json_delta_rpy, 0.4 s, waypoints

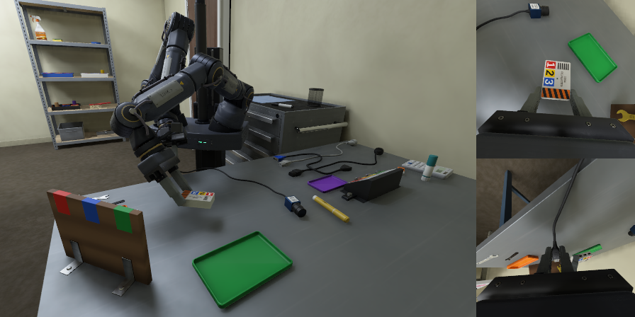R 511 66 69, 62 30 -72, -23 95 20, 15. L 671 171 66, 9 61 -78, 98 8 17, 55. Camera 1152 382 372, -92 -15 -37, -17 99 3

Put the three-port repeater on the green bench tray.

{"right": {"position": {"x": -7.0, "y": 27.9, "z": 6.4}, "rotation": {"roll": -11.5, "pitch": -4.5, "yaw": 16.4}, "grip": 0.00}, "left": {"position": {"x": -48.4, "y": -12.2, "z": 30.3}, "rotation": {"roll": -3.4, "pitch": -11.4, "yaw": 19.7}, "grip": 0.41}}
